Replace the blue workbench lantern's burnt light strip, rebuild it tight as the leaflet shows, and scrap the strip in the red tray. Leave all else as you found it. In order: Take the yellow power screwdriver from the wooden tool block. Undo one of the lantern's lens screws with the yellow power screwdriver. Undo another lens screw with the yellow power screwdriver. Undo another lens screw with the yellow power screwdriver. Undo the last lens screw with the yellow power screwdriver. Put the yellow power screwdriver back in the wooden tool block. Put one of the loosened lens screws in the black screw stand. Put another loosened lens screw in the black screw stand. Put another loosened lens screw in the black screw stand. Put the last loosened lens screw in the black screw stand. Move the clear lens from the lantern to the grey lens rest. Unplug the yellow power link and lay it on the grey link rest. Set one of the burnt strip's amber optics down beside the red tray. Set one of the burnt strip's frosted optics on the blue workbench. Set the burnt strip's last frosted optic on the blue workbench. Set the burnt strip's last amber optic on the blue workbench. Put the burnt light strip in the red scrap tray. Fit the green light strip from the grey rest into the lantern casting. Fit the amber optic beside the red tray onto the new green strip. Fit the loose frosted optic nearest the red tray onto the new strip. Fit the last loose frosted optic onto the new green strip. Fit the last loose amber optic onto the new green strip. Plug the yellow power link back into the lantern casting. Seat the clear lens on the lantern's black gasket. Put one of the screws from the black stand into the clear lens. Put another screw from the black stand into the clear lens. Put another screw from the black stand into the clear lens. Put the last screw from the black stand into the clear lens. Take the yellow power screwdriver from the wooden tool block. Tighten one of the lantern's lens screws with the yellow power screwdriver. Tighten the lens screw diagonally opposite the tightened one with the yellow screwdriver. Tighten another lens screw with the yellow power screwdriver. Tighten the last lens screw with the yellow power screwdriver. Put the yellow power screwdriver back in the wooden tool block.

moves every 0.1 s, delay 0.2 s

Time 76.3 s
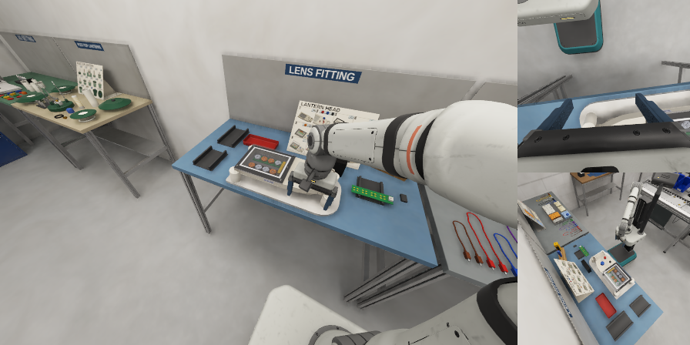C543 R538612336500600499412501547110e547512253 E529544

hold
B501500504
B503500514
B506500529
R499500500 B509500547
B512501564
B514501578
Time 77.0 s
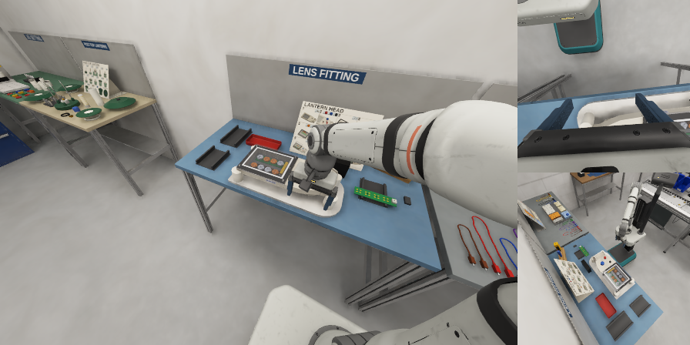C543 R538612336500600499412501547110e547512253 E529544

B516502591
R499500500 B517503600
B518503606
B518504608
B518505606
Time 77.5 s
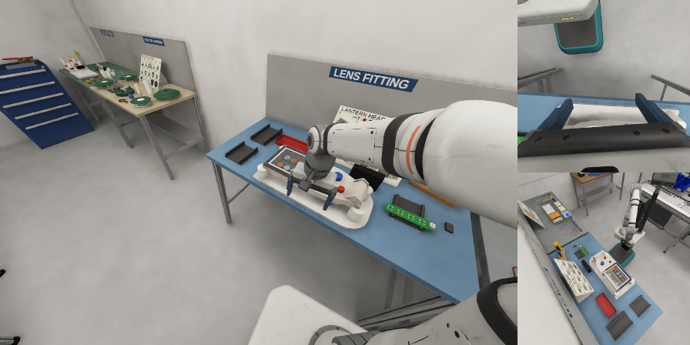C543 R538612336500600499412501547110e547512252 E529544

B517505598
B514505584
B510505571
B507508554
R500501501 B504509536
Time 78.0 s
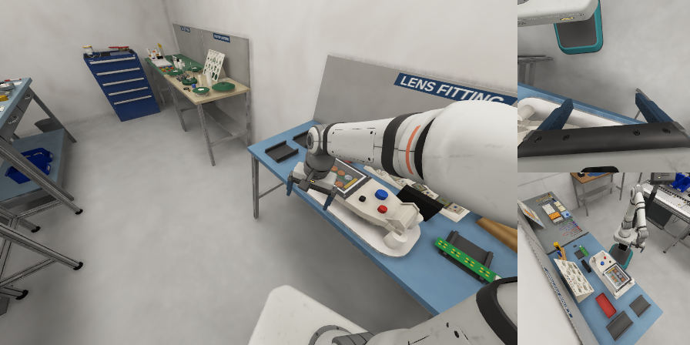C543 R538612336500600499412501547110e547513253 E529544

B502508519
R502499498 B506509503
B516509487
B527508467
R502501502 B536506444
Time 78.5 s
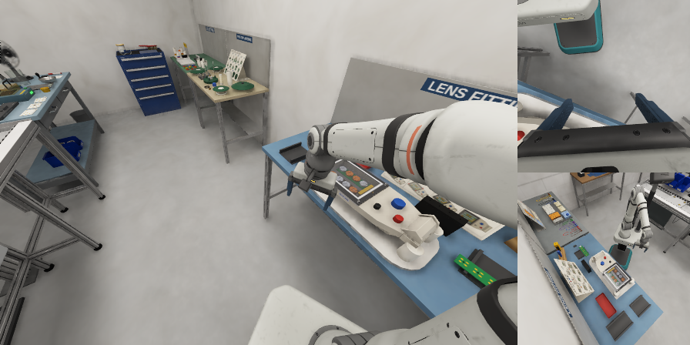C543 R538612336501600500412501547110e547512253 E529544

B543504424
R501500501 B548502409
R502500501 B551500399
B550499396
B547497399
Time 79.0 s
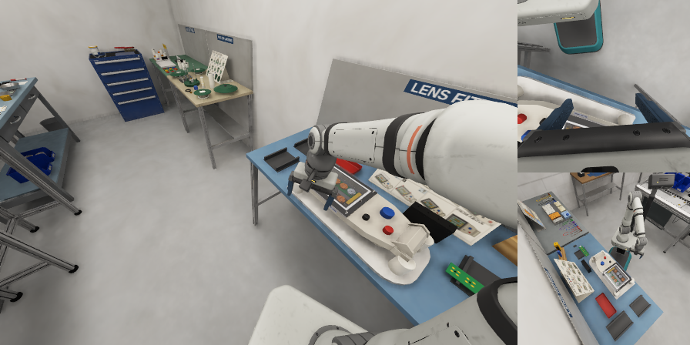C543 R538612336500600499412501547110e547513252 E529544

B542495410
B533495426
B523494442
B513491468
hold
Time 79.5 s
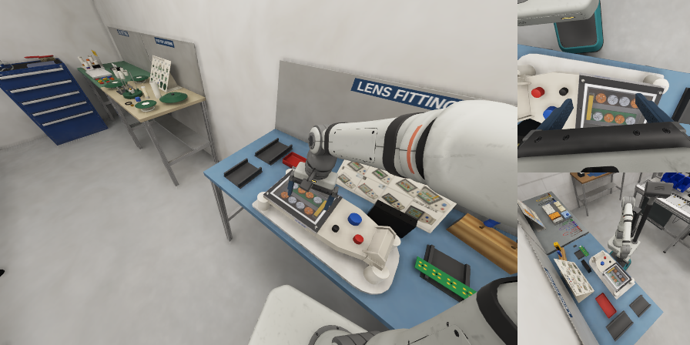C543 R539612336500600499412501547110e547512252 E529544

R497499498
hold
hold
hold
hold
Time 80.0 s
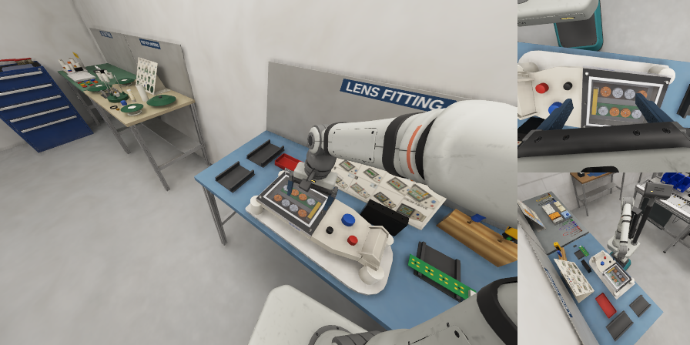C543 R538612336500600499412501547110e547512252 E529544

hold
hold
hold
hold
B500500500 E495501
E474505
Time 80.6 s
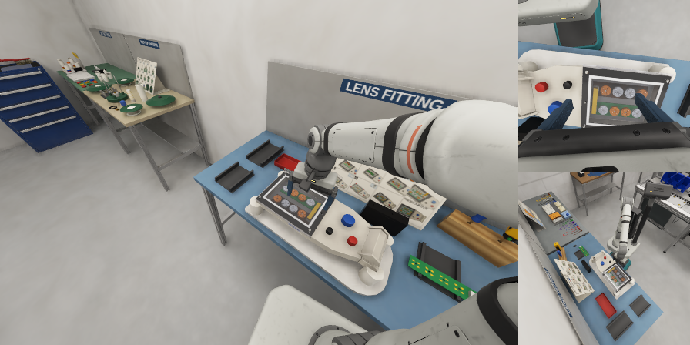C543 R538612336500600499412501547110e547512253 E529544

E442511
E410517
E390521
E389521
E408517
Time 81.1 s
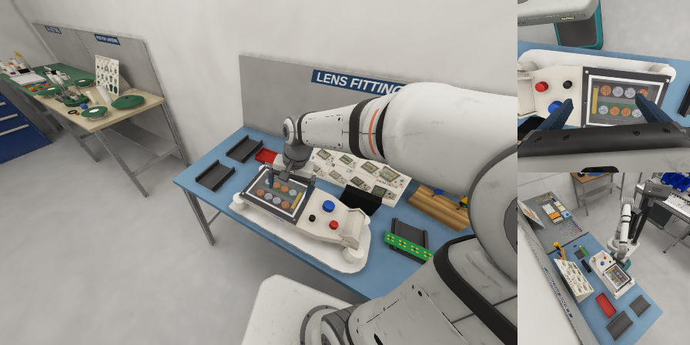C546 R511611343501600499403501524110e540511264 E514547

E441511
hold
hold
hold
hold
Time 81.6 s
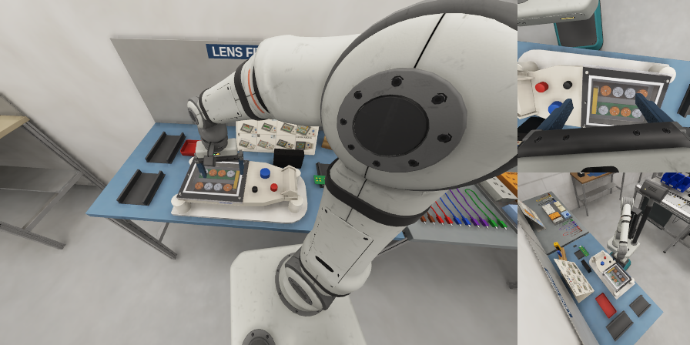C550 R468610341501600500401501486110e524510278 E492551

hold
hold
R510499506501501500460
R523498513502502500500
R537496520503504500500
R547494526504505499500
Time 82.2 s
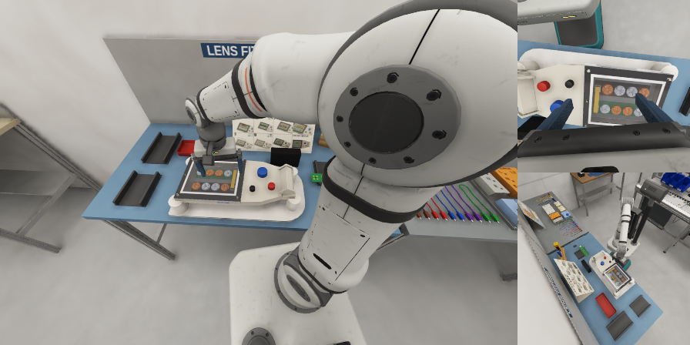C550 R472609343501600501401501487103e525510278 E492551

R553494529505505499500
R555494530505505499500
R556494531506506499500
R556494532506506499500
R556494531505506498500
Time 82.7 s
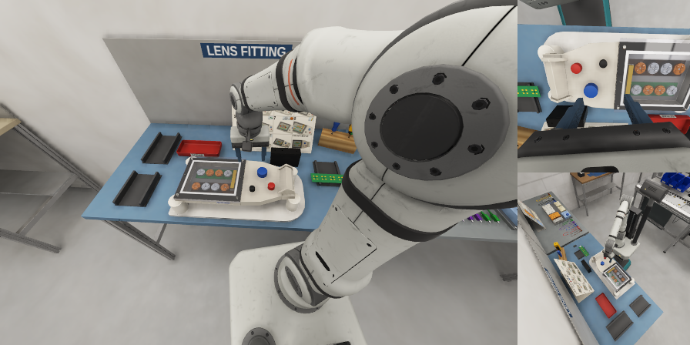C550 R498606358501600509400501497070e530510274 E492551

R556493531505505498500
R555493531506505498500
R556493531506506499500
R556494531505506499500
R556494532505506498500
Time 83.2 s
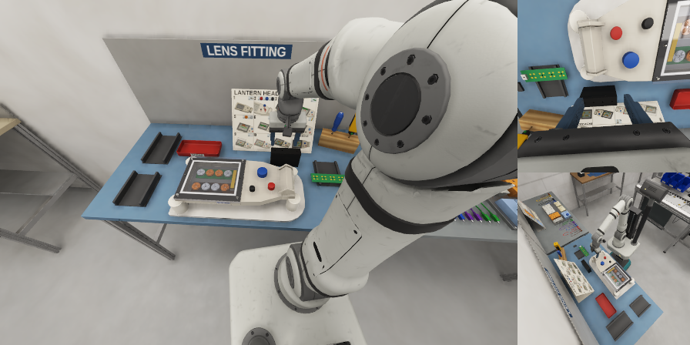C550 R528603374503598517400502507070e531510277 E492551

R556494531505506498500
R556493531506506499500
R556493531506505499500
R556493532505505498500
R556494532505506498500
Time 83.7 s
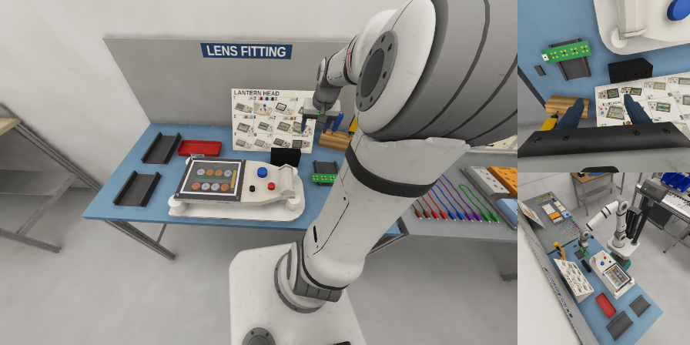C550 R557600390506596526401502517070e535511289 E492551

R556494531505506499500
R556493531505506499500
R556493531505506499500
R556494532506505499500
R556494531506505499500
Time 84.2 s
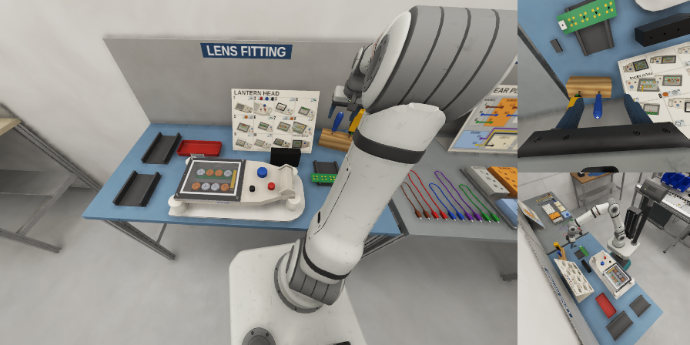C550 R586597406511594532404501527070e545516304 E492551

R554495531505506499500
R550499530505505499500
R536508525504503499500
R519515517502502499500
R506511509
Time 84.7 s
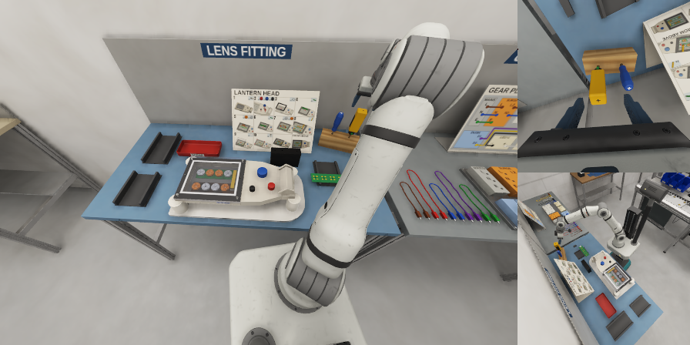C550 R612597421514591539406500535070e558526318 E492551

R501504504
hold
hold
R502509503500500500486
R504518506499500500500
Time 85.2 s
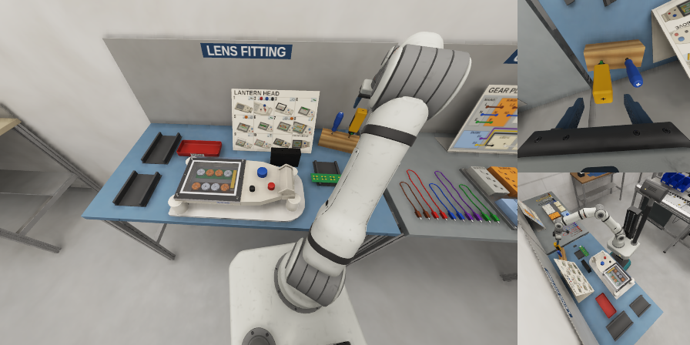C550 R614599423515591539407500536070e559528321 E492551

R506526509
R505528511
R505528511
R504526512
R504523510
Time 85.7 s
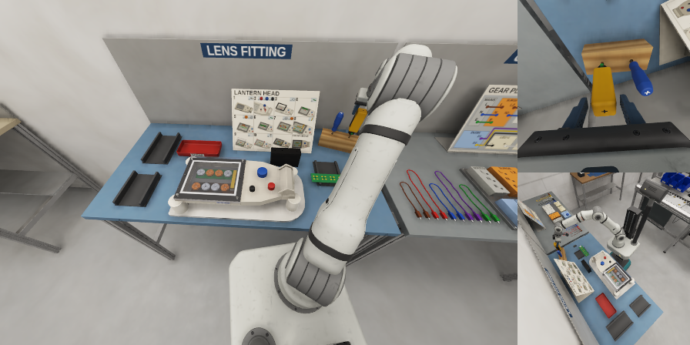C550 R616612428515591538407500536056e563533327 E492551

R503519508
R502511504
hold
hold
hold
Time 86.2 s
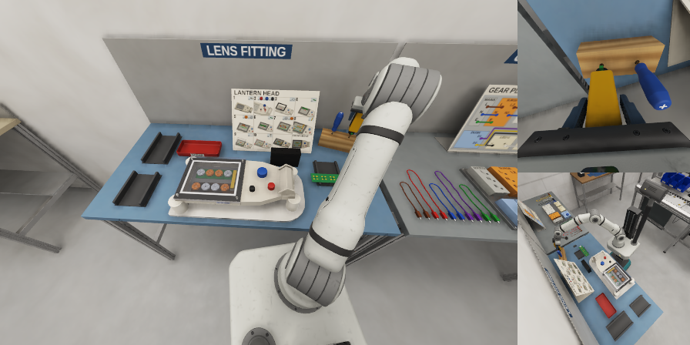C550 R618620431515591538407500536056e565537331 E492551

R500499500500500501460
R500499500500500501460
R500500500500500500460
R500500500500500500460
R500500500500500500490
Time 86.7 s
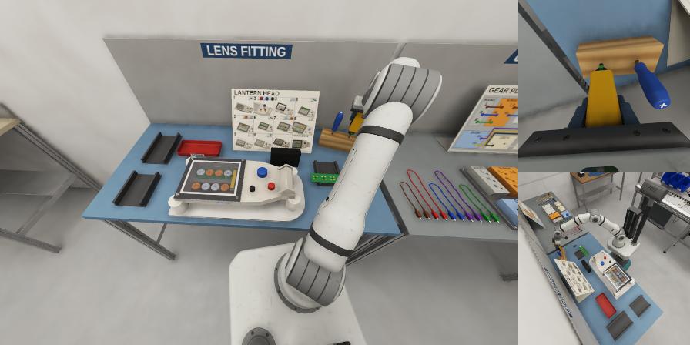C550 R618620431515591538407500536042e565537331 E492551

R500500500500500500490
R500499500500500500490
R500491500
R500481499
R500472499
R500469499
R500470499
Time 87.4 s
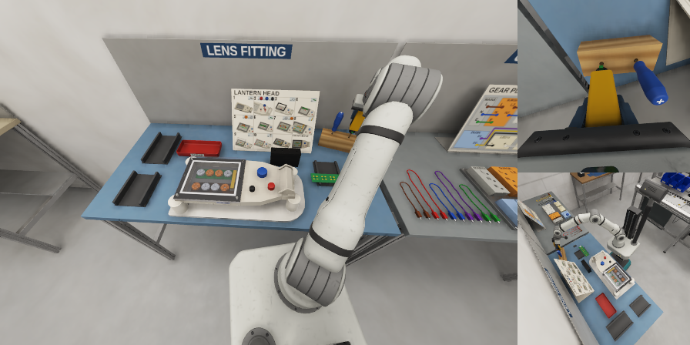C550 R618615431515591538407500536042e564536330 E492551

R499470500
R499465502
R497459508501499500500
R490459525503498499500
R481465541504496499500
